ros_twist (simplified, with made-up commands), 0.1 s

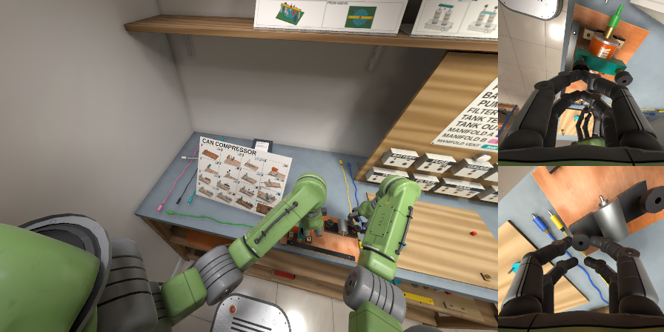R 498 -355 72, 0 0 -100, 50 87 0, 21, tips 18 -18 146, 18 19 146, -18 12 144, -18 -12 144. L 406 -141 142, 7 -25 -97, 97 23 1, 0, tips 18 4 145, 18 -5 146, -18 -5 146, -18 5 146. Base. Camera 108 17 758, 65 15 -74, 23 -97 0

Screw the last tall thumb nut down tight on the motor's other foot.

right_twist: {linear: {x: -0.031, y: -0.021, z: -0.005}, angular: {x: 0.00, y: 0.01, z: -2.02}}
right_gripper: {position: 0.005}
right_thumb: {thumb_x: -0.004, thumb_y: 0.022, thumb_z: -0.005}
right_index: {index_x: 0.000, index_y: -0.027, index_z: -0.025}
right_middle: {middle_x: 0.000, middle_y: -0.027, middle_z: -0.010}
right_ring: {ring_x: 0.000, ring_y: 0.024, ring_z: -0.018}
left_twist: {linear: {x: 0.000, y: 0.000, z: 0.000}, angular: {x: 0.00, y: 0.00, z: 0.00}}
left_gripper: {position: 0.000}
left_thumb: {thumb_x: 0.000, thumb_y: 0.000, thumb_z: 0.000}
left_index: {index_x: 0.000, index_y: 0.000, index_z: 0.000}
left_middle: {middle_x: 0.000, middle_y: 0.000, middle_z: 0.000}
left_ring: {ring_x: 0.000, ring_y: 0.000, ring_z: 0.000}
cmd_vel: {linear: {x: 0.000, y: 0.000}, angular: {z: 0.00}}
